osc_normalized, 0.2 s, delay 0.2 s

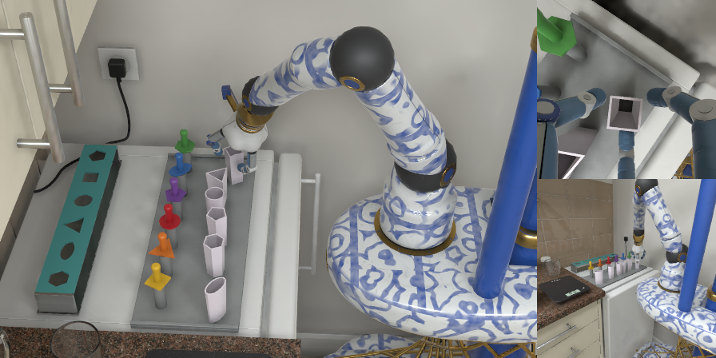R 430 -173 938, 26 -37 -89, -97 -12 -23, 49, tips 0 -33 146, 28 16 146, -28 16 146. Base. Camera 278 1157 2091, 4 -74 -68, -100 -6 0

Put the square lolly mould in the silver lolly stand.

[0.000, 0.000, 0.000, 0.000, 0.000, 0.000, 0.40, 0.000, 0.025, 0.000, -0.023, -0.016, -0.004, 0.024, -0.016, -0.004, 0.000, 0.000, 0.000]
